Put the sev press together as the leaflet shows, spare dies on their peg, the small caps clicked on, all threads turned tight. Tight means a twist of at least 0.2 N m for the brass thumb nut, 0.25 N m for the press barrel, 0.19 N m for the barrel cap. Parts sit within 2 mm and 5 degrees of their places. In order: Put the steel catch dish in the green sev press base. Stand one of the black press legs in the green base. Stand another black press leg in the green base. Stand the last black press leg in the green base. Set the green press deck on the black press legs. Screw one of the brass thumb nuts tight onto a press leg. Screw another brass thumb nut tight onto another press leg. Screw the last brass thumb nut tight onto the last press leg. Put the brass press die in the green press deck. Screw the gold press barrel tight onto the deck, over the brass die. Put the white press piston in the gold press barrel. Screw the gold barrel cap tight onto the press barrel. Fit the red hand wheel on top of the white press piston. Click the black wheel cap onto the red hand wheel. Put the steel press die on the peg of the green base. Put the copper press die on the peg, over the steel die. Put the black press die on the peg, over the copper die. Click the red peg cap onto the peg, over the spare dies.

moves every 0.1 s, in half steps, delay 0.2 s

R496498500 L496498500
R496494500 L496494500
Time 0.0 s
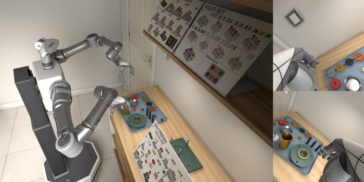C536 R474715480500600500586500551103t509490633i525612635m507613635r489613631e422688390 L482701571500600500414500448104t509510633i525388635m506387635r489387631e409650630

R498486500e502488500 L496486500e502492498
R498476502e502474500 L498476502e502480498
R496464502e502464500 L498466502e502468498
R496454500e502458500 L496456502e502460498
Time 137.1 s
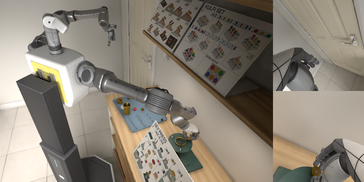C536 R590742447499600500600501507020t515532635i526569636m507567636r489543571e526628399 L449650623500600500485500401104t509510633i525388635m506387635r489387631e358601609

R499496502498604499500t504535485m499485493r500500497
R499496502498604499500t504535485i497482494r500500497
R500496500498604499500t504535485r500500497
R500496500498606499500t504535485r500500497
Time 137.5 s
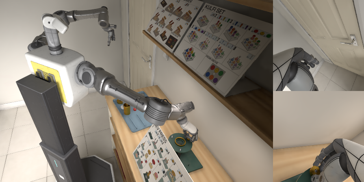C536 R589743447500600501582500442015t516534634i525567635m506564634r489543567e526642400 L449650623500600500485500401104t509510633i525388635m506387635r489387631e358601609

R501496498498600499500t504535485r500501497
R500496500497564501500t504536485r500501497
Rt504536485r500501497e503526524
R501496498500506500500t504536484r500501498
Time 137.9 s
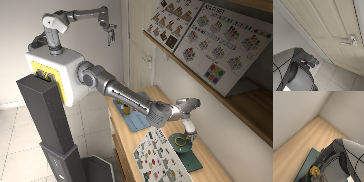C536 R589743447500600500526500403015t516533635i526567635m505563634r489544564e530656410 L449650623500600500485500401104t509510633i525388635m506387635r489387631e358601609

Rt503536484m501487494
Rt503536484i497483493r500502499
R498498499500500500500t503535484
Rt503535484
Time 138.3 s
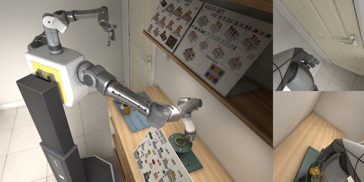C536 R589743447499600500521500402015t516534634i526567636m506564635r489545561e530659413 L449650623500600500485500401104t509510633i525388635m506387635r489387631e358601609

Rt503535484
Rt503535485
Rt502530488i497485494m499488494
R501496498501500498500t501513496i499494498m500495498
R504496497499498497500t500499500i500501500m500501500
R504496497499494497500
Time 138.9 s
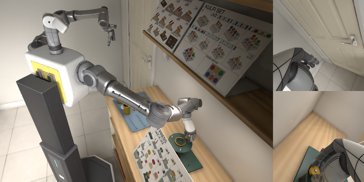C536 R589743447499600500521500402015t516534634i526567635m507564635r489547560e530659413 L449650623500600500485500401104t509510633i525388635m506387635r489387631e358601609

R503496499501490498500i500501500m500501500
R501494498501458498500t500501500i500501500
R501492498500418500500t500500499i500502500m500502500
R499492497500392500500t499496499i500505500m500506500r500499502e484426441
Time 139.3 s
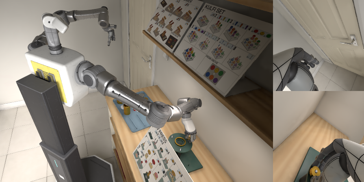C536 R589743447500600500525500403020t515531635i526569635m507566635r489547560e530659412 L449650623500600500485500401104t509510633i525388635m506387635r489387631e358601609

R496492498500386500500t500497499i499504500m500507500r500499505e482418445
R495494497501386498500i499502500r500499506e484416458
R496498500503384499500t500501500m500501500r500499506
R496500500502384501500r500499505
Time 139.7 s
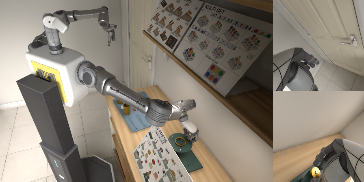C536 R590742447500600499580500439028t515527634i526573635m507572635r489546563e527645402 L449650623500600500485500401104t509510633i525388635m506387635r489387631e358601609

R495502502502388501500r500498504
R496498498503424499500r500499503
R498496495503466499500t500499501
R497496496503492499500
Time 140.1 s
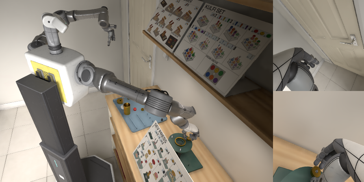C536 R589743448499600498599501516027t515530634i526573635m507573635r489544570e526628399 L449650623500600500485500401104t509510633i525388635m506387635r489387631e358600609

hold
hold
R496496498500502500500t500501500i500499500m500499500
R496496498500504500500t501504500i500496500m500496500
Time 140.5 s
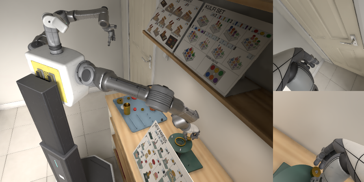C536 R590743447500600500595500531027t515529634i526573635m507573635r489544571e527625400 L449650623500600500485500401104t509510633i525388635m506387635r489387631e358600609

R496496500500504500500t501505500i500495500m500495500
R496498500500506500500t500501500i500495500m500495500
Rt500499500i500495500m500495500
R496498500501508498500i500500499m500498500
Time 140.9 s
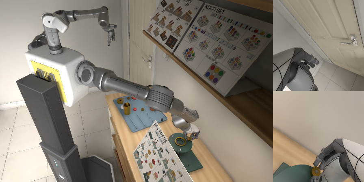C536 R590742447500600500596500529022t515531635i526570635m507569635r489544571e527625400 L449650623500600500485500401104t509510633i525388635m506387635r489387631e358600609

R496498500500528500500t502515496i499494498m499495498r500500499
R495498497500550500500t503529490i498489496m499490495r500500497
R494496499500562500500t505538484i497484494m499485492
R496496500501566498500t504536485i497484494m499484492r500500497
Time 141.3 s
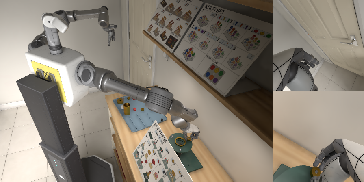C536 R590743447500600500598500520020t515531635i526568635m507567636r489544571e526627399 L449650623500600500485500401104t509510633i525388635m506387635r489387631e358600609

R497496501498572499500t504535485r500500497
R498496499498576499500t503530488i497485495m500485493r500500497
R499496497498578499500t503531487m500484493r500500497e509570525
R497496496500576500500t503533486i497485495m500483492r500501497
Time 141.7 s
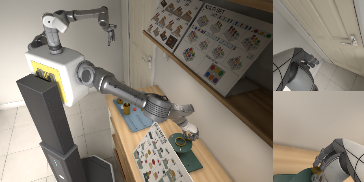C536 R589743448500600501597500474016t516535634i526566635m505567635r489544567e525637398 L449650623500600500485500401104t509510633i525388635m506387635r489387631e358600609

R496496495500560500500t503534486r500501497
R496496495497540501500t503534485r500501497
R496496495497530501500t503534485
R496496498500498500500t503534485r500501498
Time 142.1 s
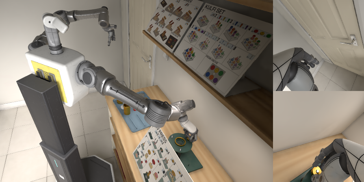C536 R590743448500600501573501431015t516534634i527565635m506567635r489545563e527648402 L450650623500600500485500401104t509510633i525388635m506387635r489387631e358601609

Rt503534485
Rt503533485r500502499
Rt503533486i496486494
R496496498500502500500t503533486m500482491
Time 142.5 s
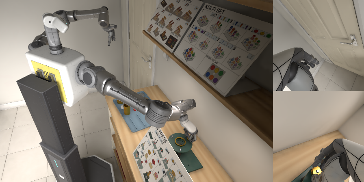C536 R590742448500600500570500428015t516535634i527565635m505567635r489546561e527649403 L449650623500600500485500401104t509510633i525388635m506387635r489387631e358600609

Rt503533486
R496496498500518500500t503533485
R497496496500540500500t503533485
R496496498500538500500t503533486
